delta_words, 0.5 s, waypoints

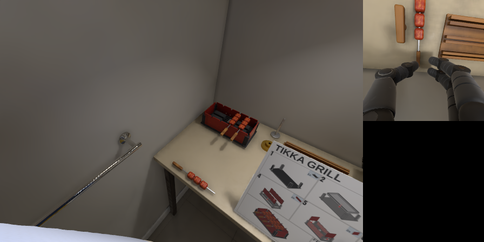R 760 587 334, -1 100 5, -79 -4 61, 22, tips 0 -23 176, 15 21 178, -15 21 178. Base. Camera 661, 0 69 72, 100 1 0

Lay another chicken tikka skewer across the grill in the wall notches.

R right 12 down 2 near 4 tipaway 0t500500500i500500500m500500500 B500500500
